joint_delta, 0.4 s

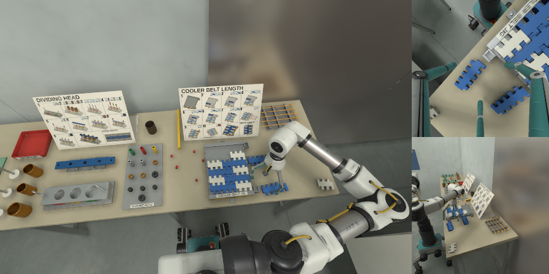R joints 65 78 -64 120 -90 102 -153, 330 -336 70, -18 -5 -98, 95 24 -19, 131, tips 0 -72 199, 63 36 199, -62 36 200. Torso joints 366. Base. Head -6 60. Camera 67 -17 994, 49 -5 -87, -10 -99 -1

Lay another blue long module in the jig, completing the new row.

R466629493560493450324501t500500500i501500500m500500500 B500500500
